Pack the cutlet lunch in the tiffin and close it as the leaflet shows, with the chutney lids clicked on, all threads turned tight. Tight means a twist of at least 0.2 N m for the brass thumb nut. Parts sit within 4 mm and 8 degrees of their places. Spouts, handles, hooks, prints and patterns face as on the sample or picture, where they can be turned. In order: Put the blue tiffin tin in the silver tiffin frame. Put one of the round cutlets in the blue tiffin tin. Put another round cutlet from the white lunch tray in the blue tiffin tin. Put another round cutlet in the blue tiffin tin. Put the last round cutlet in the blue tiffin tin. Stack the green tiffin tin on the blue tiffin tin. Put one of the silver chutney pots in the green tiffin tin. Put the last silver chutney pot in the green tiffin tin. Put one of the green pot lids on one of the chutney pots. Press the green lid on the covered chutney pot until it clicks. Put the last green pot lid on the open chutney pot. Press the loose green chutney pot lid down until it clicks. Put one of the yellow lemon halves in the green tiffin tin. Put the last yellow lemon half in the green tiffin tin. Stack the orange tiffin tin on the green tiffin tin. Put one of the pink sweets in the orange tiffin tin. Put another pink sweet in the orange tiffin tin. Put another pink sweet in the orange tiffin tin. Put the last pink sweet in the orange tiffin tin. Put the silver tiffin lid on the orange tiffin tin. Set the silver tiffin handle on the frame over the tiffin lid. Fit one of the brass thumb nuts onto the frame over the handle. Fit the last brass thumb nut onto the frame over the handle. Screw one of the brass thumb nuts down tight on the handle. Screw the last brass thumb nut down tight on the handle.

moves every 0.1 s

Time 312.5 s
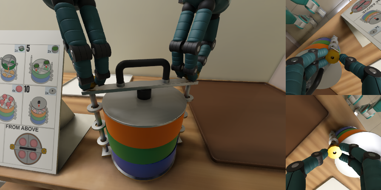C531 R522517298496600497421496439020t500482645i512519647m488518646e595464276 L478518289503600496444504583020t500519645i512481646m488482646e415424267 E499530

R501501498500556500500i500491497e504494497 L501500500500555500500t500495498m500504499
R501501498500555500500 L501501500500555500500t500494498i500504499
R500500498500555500500 L501501500500556500500t500493498i500505498m500505498e500509505
R499501498500555500500 L501500499500555500500t500495499i500504499m500504499
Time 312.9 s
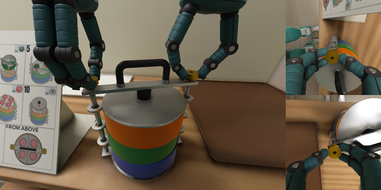C531 R522517297496600501401495516019t500482645i512519647m488518646e596462275 L478519289499600495522505597020t500519645i512481646m488482646e414429270 E499530

R499501498500556500500 L501500499501556500500t500494499i500505499m500505499
R499501498500556499500 L501501499501556500500t500495498i500504499m500504499
R499501498500556499500e497494501 L501501499500555500500t500495498e500507504
R498500499501555500500 L501501499500555501500
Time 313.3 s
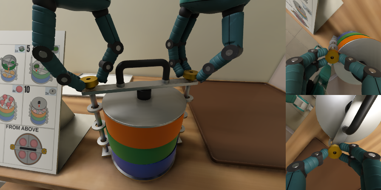C531 R522517297498600503445496583019t500482645i512519647m488518646e596460276 L478519289497600498586504550020t500519645i512481646m488482646e413433272 E499530

R498500499501555500500 L501501498500555500500t500494498i500505499m500505499
R498501500500556500500 L500500498500556500500t500493497i500506498m500506498
R498501500500555500500 L500501499500555500500t500492498m500507498e496506501
R498500500501555500500 L500501499500555500500i500507498
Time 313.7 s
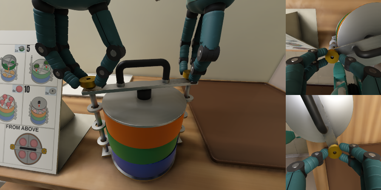C531 R521517297501600504523496597019t500482645i512519646m488518646e594459276 L479519288496600501596504471020t500519645i512481646m488482646e412436273 E499530

R498501501501556500500e494494502 L500500499500556500500t500493498m500506498
R498501502500556500500 L499501499500556500500t500492497m500507498
R499500502500555500500 L499501499500555500500e493506499
R499501502500555500500 L499501500500555500500
